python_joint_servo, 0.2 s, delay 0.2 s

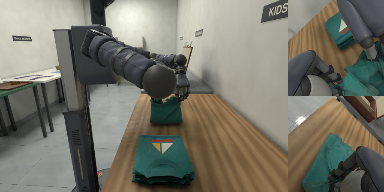R joints 64 52 -84 140 60 -56 9, 319 -60 160, 5 -1 -100, 19 98 0, 0, tips 14 39 124, 21 51 126, 5 51 125, -13 47 122, -28 49 109. L joints 72 18 -81 93 91 -61 -32, 449 -82 162, 0 0 -100, 19 98 0, 1, tips 15 -35 124, 22 -52 126, 2 -50 125, -13 -47 122, -28 -49 109. Torso joints 743. Base. Camera 181 -907 443, 9 95 -29, 99 -10 -2
right.servo_j([1.112, 0.906, -1.467, 2.446, 1.040, -0.984, 0.162])
right.gripper.move(0.000)
right.move_thumb(0.014, 0.039, 0.124)
right.move_index(0.021, 0.051, 0.126)
right.move_middle(0.005, 0.051, 0.125)
right.move_ring(-0.013, 0.047, 0.122)
right.move_little(-0.028, 0.049, 0.109)
left.servo_j([1.248, 0.312, -1.419, 1.619, 1.596, -1.072, -0.564])
left.gripper.move(0.001)
left.move_thumb(0.015, -0.035, 0.124)
left.move_index(0.022, -0.052, 0.126)
left.move_middle(0.002, -0.050, 0.125)
left.move_ring(-0.013, -0.047, 0.122)
left.move_little(-0.028, -0.049, 0.109)
torso.move(0.743)
base.move(0.000, 0.000, 0.000)

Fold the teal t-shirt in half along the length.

right.servo_j([1.161, 0.713, -1.447, 2.387, 1.028, -1.076, 0.281])
right.move_thumb(0.020, 0.077, 0.104)
right.move_index(0.019, 0.029, 0.115)
right.move_middle(0.005, 0.041, 0.120)
left.servo_j([1.260, 0.429, -1.381, 1.669, 1.660, -1.118, -0.631])
left.gripper.move(0.000)
left.move_thumb(0.020, -0.073, 0.104)
left.move_index(0.018, -0.027, 0.114)
left.move_middle(0.005, -0.039, 0.119)
